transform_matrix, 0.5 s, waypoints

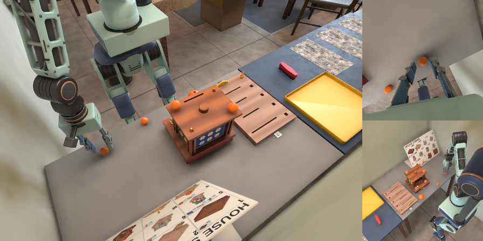R 364 -286 28, 0 0 -100, -26 -97 0, 45. Base. Camera 804 -210 629, -50 29 -81, 54 84 -4
matrix: 0.966 -0.260 -0.002 0.364 -0.260 -0.966 -0.004 -0.286 -0.001 0.004 -1.000 0.028; gripper: 0.045
base: 0.000 0.000 0.000

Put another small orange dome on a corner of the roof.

matrix: 0.966 -0.260 0.000 0.365 -0.260 -0.966 -0.005 -0.286 0.001 0.004 -1.000 0.004
